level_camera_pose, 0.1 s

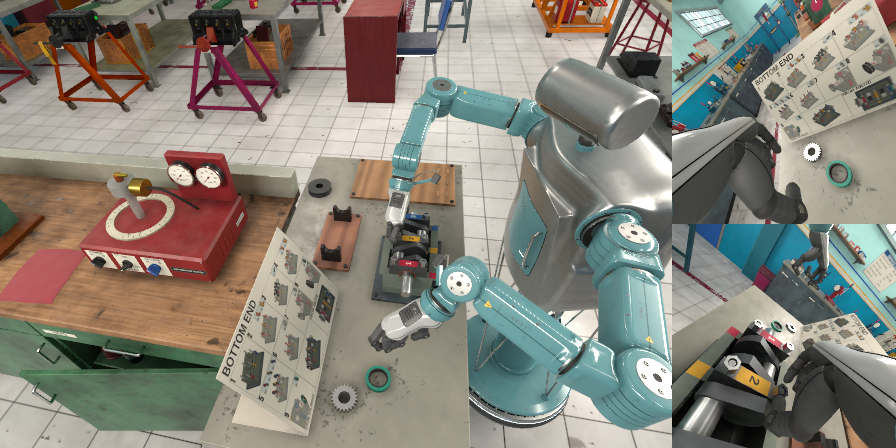R 114 802 761, 0 100 1, -42 1 -91, 12, tips 17 28 106, 18 66 107, 6 43 74. L 75 736 393, 0 100 0, 97 0 26, 31, tips 16 -15 108, 16 -79 109, 6 -44 74. Base. Camera 938, -5 70 71, 100 7 0
R528701440500600501458501409012t500500500i500500500m500500500 L519684348500600500597500526031t500500500i500500500m500500500 B500500500

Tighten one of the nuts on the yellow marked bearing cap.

R528702440500600501458501409007t500505500i500495500
